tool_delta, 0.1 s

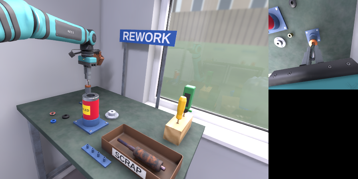R -262 215 793, 0 100 0, -81 0 59, 12. Camera 1168, 3 32 95, 100 -9 0

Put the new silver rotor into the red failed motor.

R500499494500500500488
